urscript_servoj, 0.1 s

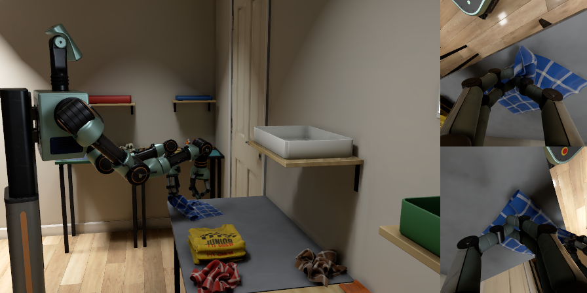R joints 38 -13 68 -1 -105 -127, 598 -91 874, 0 17 -99, -71 70 12, 0, tips 0 -8 140, 12 -3 143, -12 -3 143. L joints 28 -11 78 7 -104 -129, 560 96 837, 1 -28 -96, 72 67 -19, 0, tips 0 6 144, 12 -8 145, -12 -4 147. Torso joints 721. Base. Camera -118 -1638 1413, 46 87 -18, 88 -47 1
servoj([0.6633, -0.2314, 1.1943, -0.0122, -1.8407, -2.2184]) # right
rq_move(255) # right
set_thumb([0.000, -0.008, 0.140]) # right
set_index([0.012, -0.003, 0.143]) # right
set_middle([-0.012, -0.003, 0.143]) # right
servoj([0.4864, -0.1874, 1.3581, 0.1155, -1.8153, -2.2564]) # left
rq_move(255) # left
set_thumb([0.000, 0.006, 0.144]) # left
set_index([0.012, -0.008, 0.145]) # left
set_middle([-0.012, -0.004, 0.147]) # left
set_torso([0.721])
set_base([0.000, 0.000, 0.0000])

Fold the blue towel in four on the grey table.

set_thumb([0.000, -0.002, 0.138]) # right
set_index([0.012, -0.009, 0.140]) # right
set_middle([-0.012, -0.008, 0.140]) # right
servoj([0.4832, -0.1894, 1.3655, 0.1134, -1.8191, -2.2561]) # left
rq_move(254) # left
set_thumb([0.000, -0.017, 0.131]) # left
set_index([0.012, 0.006, 0.138]) # left
set_middle([-0.012, 0.018, 0.135]) # left
set_base([0.000, 0.000, -0.0002])
